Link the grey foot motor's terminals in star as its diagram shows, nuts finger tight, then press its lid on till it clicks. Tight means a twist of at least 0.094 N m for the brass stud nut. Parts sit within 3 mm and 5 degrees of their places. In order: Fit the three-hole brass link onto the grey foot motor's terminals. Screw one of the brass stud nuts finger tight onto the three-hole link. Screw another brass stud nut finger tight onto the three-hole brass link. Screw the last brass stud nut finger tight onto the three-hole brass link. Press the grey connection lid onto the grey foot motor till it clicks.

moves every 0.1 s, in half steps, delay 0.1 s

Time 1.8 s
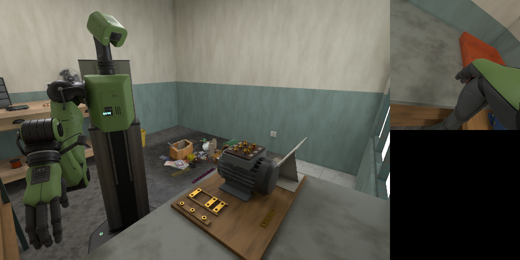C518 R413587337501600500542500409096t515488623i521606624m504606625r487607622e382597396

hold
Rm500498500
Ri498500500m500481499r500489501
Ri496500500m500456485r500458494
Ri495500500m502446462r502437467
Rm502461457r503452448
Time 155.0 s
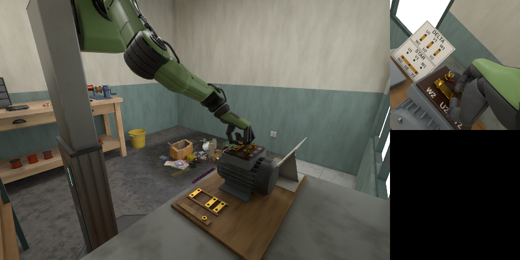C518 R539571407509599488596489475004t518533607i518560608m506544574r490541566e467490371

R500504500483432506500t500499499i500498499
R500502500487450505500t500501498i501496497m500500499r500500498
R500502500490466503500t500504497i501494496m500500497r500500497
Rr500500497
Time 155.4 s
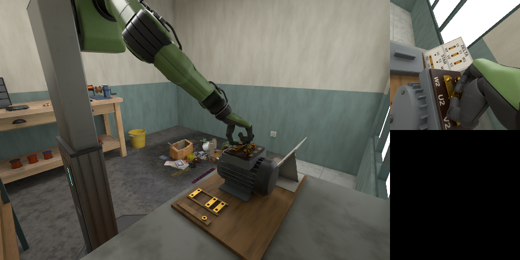C518 R540571406511598481599492515003t518534605i518559607m506544572r490541564e469483367

R498500501500500500500i501496498m500500497r500500497
R498498501504512498500i501495498m500500497r500500497
R498498501508522498500m500500497r500500497
R498500501512538496500m500500497r500500497
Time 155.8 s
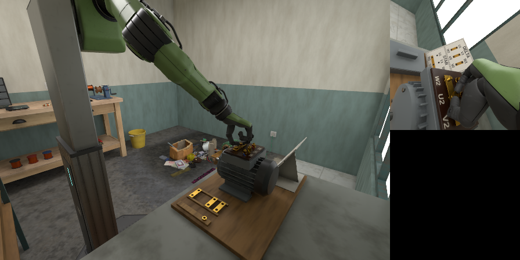C518 R540571406510598483599491509002t518535605i518559608m506544568r490541560e468484368

R498500501513552495500i501495497m500500497r500501497
R498500501517566494500m500500497r500501497
R498498501518576491500t501502499m500500497
R498498501517584489500r500501499
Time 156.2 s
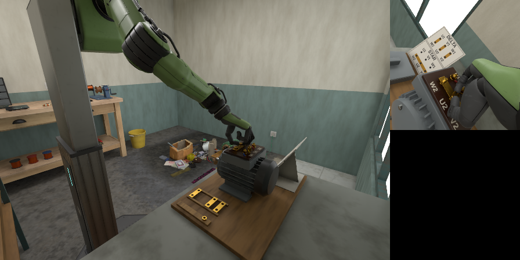C518 R539572407508599489596489473001t517535605i519559607m506544565r490542557e467489370

R498498501515588490500m500501498r500501499
R498498501512590489500r500501499
R498498501512590487500t500504499i501493498
R499498503511588486500
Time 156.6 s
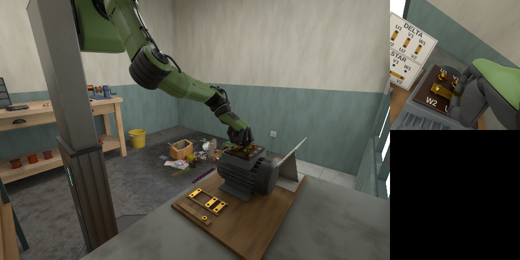C518 R539572407511599494555489418002t518535605i519558607m506545563r490543556e466503384

R499498503509588482500
R499498503506584481500
R499498503503578479500
R499498503501568479500
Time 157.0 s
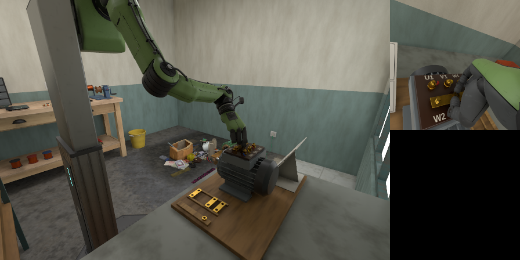C518 R539572407519598491506490401002t517534605i519558608m506545563r490543556e470508394

R499498503500554482500
R499498503500538487500
R499498503499526489500t501503499i501495498
R499498503499516494500t500501499i500498499
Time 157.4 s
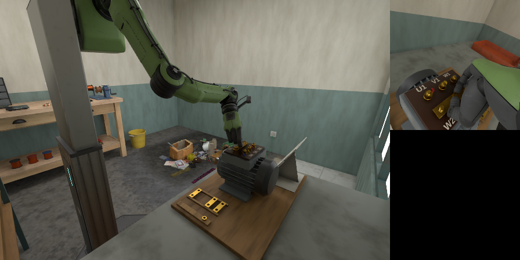C518 R539572407525595484472491405002t517534606i519558608m506545563r490543556e473510403

R501498502498510496500t500499500i500501500
R501498502499504498500t500498501i500502500
Rt500496500i500503500
Rt500495500i500503499
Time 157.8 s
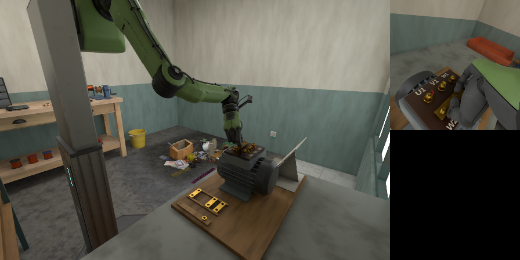C518 R540572408527595482466492406005t517533606i518561609m506545563r490543556e474511404

Rt500498499
R500500500501496502500i499502500m500499503r500499502
R499500498499482507500t500501500m500499507r500498506
R499498498501460515500t500500501m500498507r500497506
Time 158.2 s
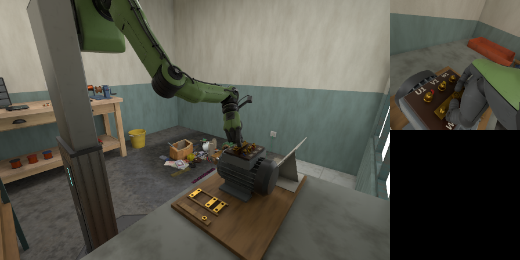C518 R540572408526595483468492406009t517530605i518564608m506544564r490542557e474511404

R500498496500432522500m500500506r500499506
R500498496496408527500i500500499m500500505r500500505
R500498496491394527500
R501496497488388524500
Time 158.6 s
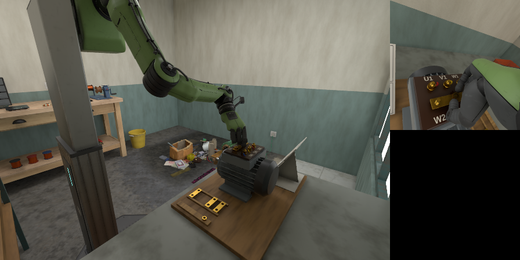C518 R539571407515599493530489405009t517530606i518564608m506543573r490540565e468506390

R502498499486386521500
R501500502484386517500t500504500i500496500m500500501
R501502502482390514500t500505500
R501502502481398512500i501495500
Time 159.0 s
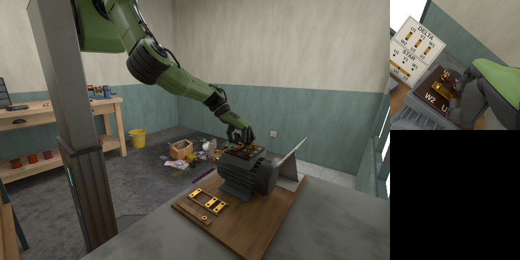C518 R539571407509599490590488458004t517533606i518561608m506543574r490540566e466494374

R503502501482414509500i501495500
R503502501483430506500t500497500i500499500
R500502500487450505500t500500499i500498499m500500499
R500502500490466503500t500503497i500496497m500500497r500500497
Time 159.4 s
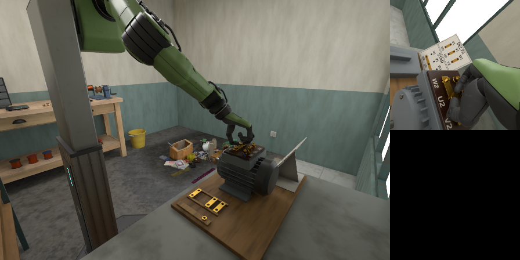C518 R540571406510598483599491509004t518532606i518560608m506543574r490540566e468484368

Rt500505498i501494497
R498500501500500500500m500500497r500500497
R498500501504512498500t500505499i501494498m500500497r500500497
R498500501506522499500m500500497
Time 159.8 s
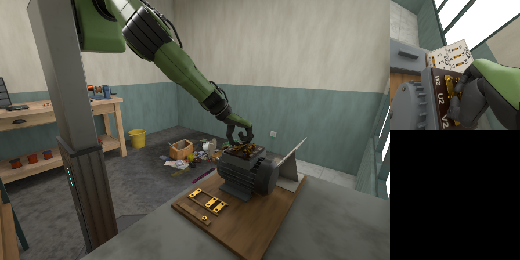C518 R540571406511598482599492513002t517534606i518559607m507543570r490541562e469483367

R498500501512538496500t501504498m500500497r500500497
R498500501515552495500m500500497r500501497
R498500501517566494500m500500497
R498500501516576492500m500500497r500501498
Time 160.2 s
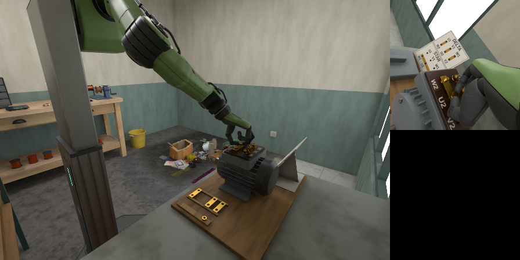C518 R539572407509599488597489479001t518535605i518559608m507543566r490541558e467489370

R498500501515584490500
R498498501515588490500m500501498r500501498
R498498501514590488500
R498498501512590487500m500501499r500501499
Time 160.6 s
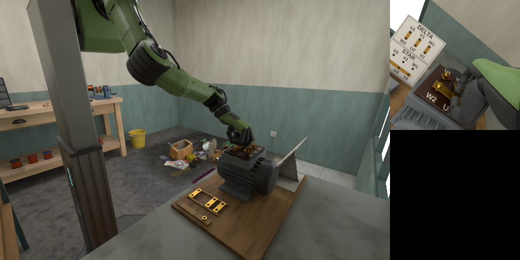C518 R539572407510599494568488427001t518535605i518558607m507544563r490543556e466501381

R498498501511588486500m500501499
R499498503509586482500
R499498503506584481500
R499498503503580480500
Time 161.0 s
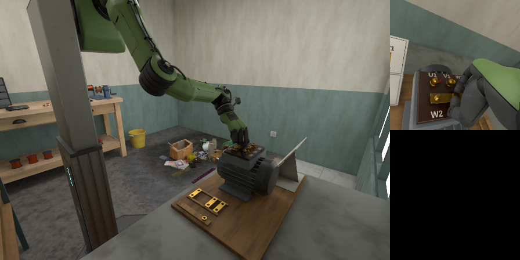C518 R539572407518598492513490401002t518535605i518558607m507545562r490543556e470508394

R499498503501568479500
R499496503500554482500
R499498503500538487500
R499498503499526489500t501503499i501496498
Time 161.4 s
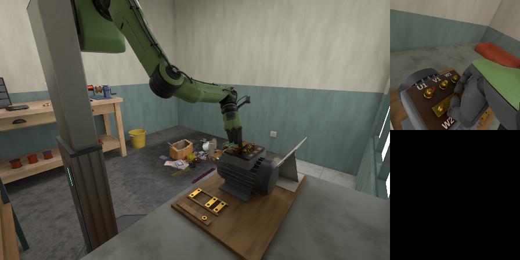C518 R539572407525596484473491404002t518535605i518558608m507545562r490543556e474510403

R498498501499514494500t500501499i500498499
Rt500499500i500501500
R500498500501484506500t500498500i500502500
R499496498500462513500t500496501i500503500
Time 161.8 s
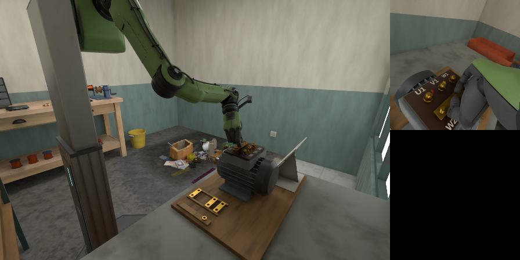C518 R540572408526595483470491405004t517534605i518560608m507545562r490543556e474510403

R500496496500432522500t500496500i500503499
R500498496497408529500t500498500
R500498496492392529500i499502500m500499505r500498504
R501498497488388524500m500498507r500499505
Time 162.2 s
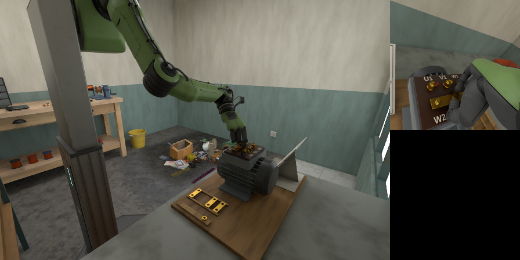C518 R539571407516598492520489403009t517530606i518563607m507545563r490543556e470508394

R502498499485386519500t500500501m500498507r500499505
R503500501483386515500t500503501i500496501m500500507r500499507
R501500502482390514500t500505500
R501502502481398512500t500504500i501495500
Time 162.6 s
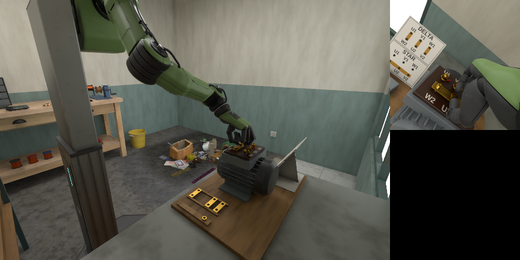C518 R539571407509599490590488458005t518533606i518561608m507543573r490541565e466493374

R500502500480414510500t500498500i501494499
R502504499483432506500t500498500i500498499
R501504502487450505500t500501499i500497498m500500499r500500499
R500502500490466503500t500505498i501495497m500500497r500500497
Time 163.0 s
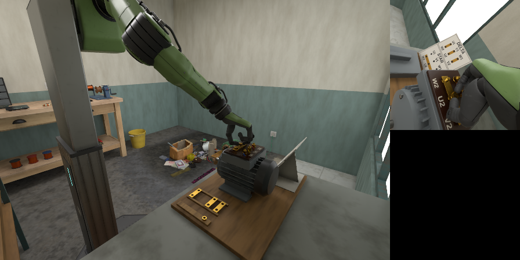C518 R540572406510598482599491509004t518532606i518559608m507544574r490541566e468484368

Rt500505498i501494497
R500498500500500500500m500500497r500500497
R498498501504512498500t500504498i501494497m500500497r500500497
R498498501508522498500i501493497m500500497
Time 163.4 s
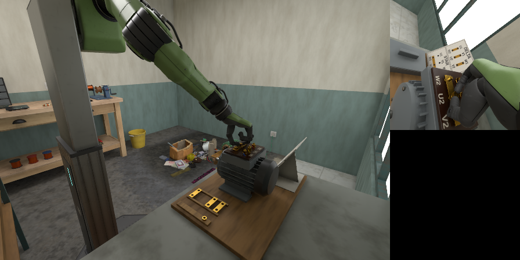C518 R540572406511598481599492513002t518534606i518558608m507544569r490541562e469483367

R498500501512538496500m500500497r500500497
R498500501515552495500m500500497
R498498501517566494500i501494497m500500497r500501497
R497498499516576492500
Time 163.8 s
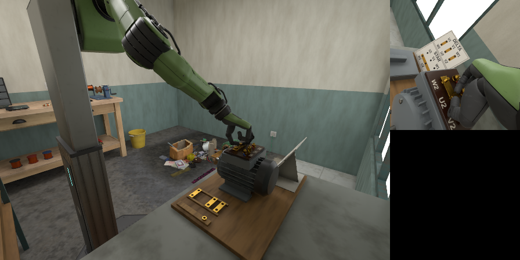C518 R540572407509599488597489480001t517535605i518558608m507544566r490541558e467489370

R496498502515584490500m500501498r500501498
R496498502515588490500
R496498502514590488500
R496498502513590486500t501504499m500500499r500501499
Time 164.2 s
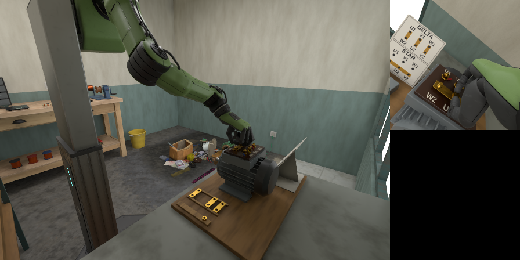C518 R539572407510599494568489427002t517535605i518558608m507545564r490542556e466501381

R498498501510588484500
R498498501509588482500
R497498504506584481500
R497498504503578480500
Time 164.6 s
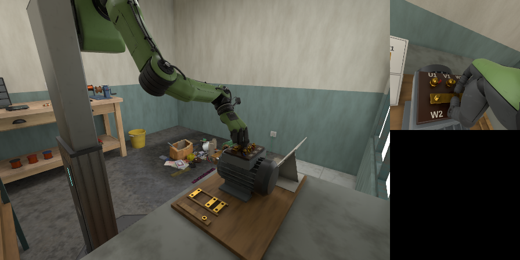C518 R539572407518598492513490401002t517535606i518558608m507545563r490543556e470508394

R499498503502566481500
R499496503500554482500
R499496503499540485500
R499498503499526489500t501503499i501495498
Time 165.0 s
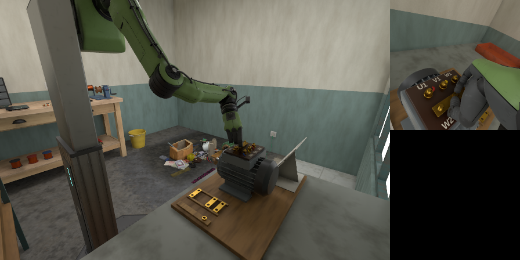C518 R539572407525595484473491404002t517535606i518558608m507545563r490543556e473510403

R499498503499516494500t500501499i500498499
Rt500499500i500501500
R501498502499504498500t500498500i500502499
R500498500t500496500i500503499
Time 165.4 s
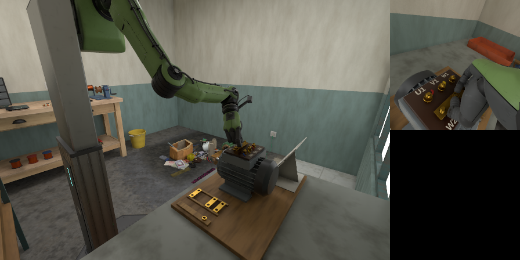C518 R540572407527595482466492406004t517533606i518560608m507545563r490543556e474511404

Rt500496500i500503499
Rt500498500
Ri499502500m500499503r500499503
Rm500499507r500498506
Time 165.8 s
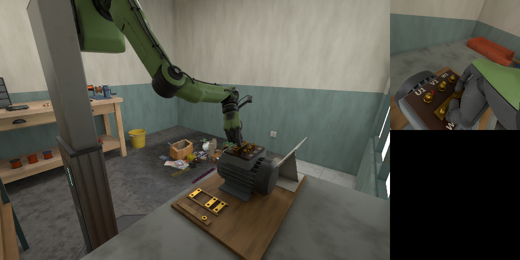C518 R540571407527595482466492406009t517530606i518563607m507544564r490543556e474511404

R500500500500490504500m500498507r500497507
R500498500501472511500m499500506r500499506
R499498498501446520500m499500504r500500504
R498498496497418526500m500501503
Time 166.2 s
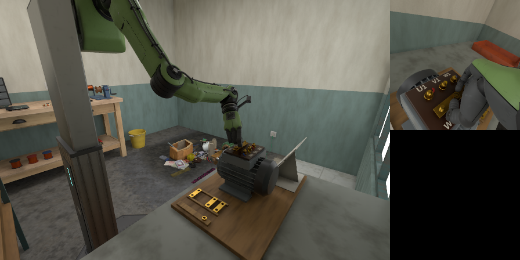C518 R539571408523596487485490402009t517530606i518564607m506543572r490540564e472510400

R500498496494398528500
R500498496490390525500r500500501
R501498497487386522500m500500501
R502498499484384517500
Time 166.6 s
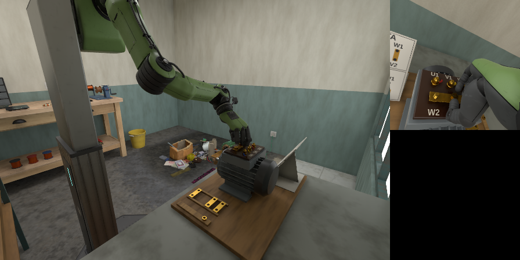C518 R539571407511599493558488419009t517530606i518564607m506544574r490540566e467502383

R503500501483388515500t500505500i500495500
R501502502480394514500
R501502502481406512500i500495500
R501502502482422509500t500497500i501495500
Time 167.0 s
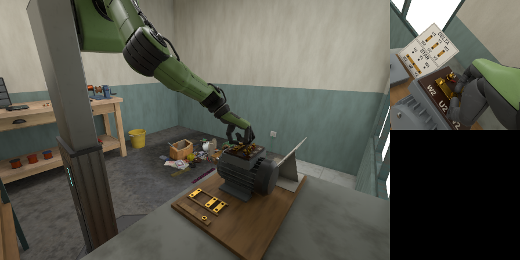C518 R539571407509599487598489482003t518534606i518560608m506543574r490540566e467488370

R503502501485442505500t500498500i500499499
R501502502488458504500t501501499i501497498m500500498r500500498
R500500500492476502500t501505498i501495497m500500497r500500497
Rt500503498m500500497r500500497
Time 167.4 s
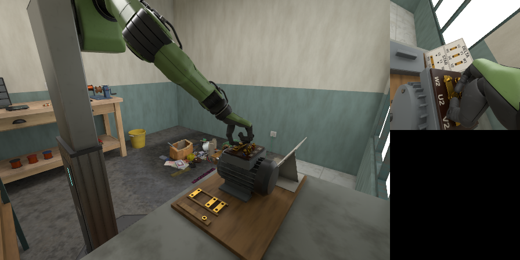C518 R540571406511598481599492515003t518533606i518559607m506543573r490540565e469483367

R500500500502506499500t500501499i501497498m500500497r500500497
R498500501506516499500t500501499i501496498m500500497r500500497
R498500501510530497500t500502499m500500497r500500497
R498500501513544495500i500495498m500500497r500500497
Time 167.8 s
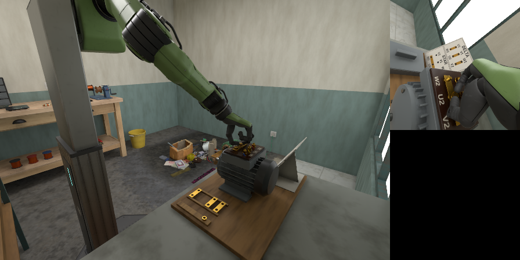C518 R540571406510598483599491506002t518534605i519559607m507544568r490541560e468484368

R498500501517560494500m500500497r500501497
R498500501519574493500t500504499i501493497m500500497
R498500501518582491500m500500497r500501498
R498500501515586490500m500501498r500501498
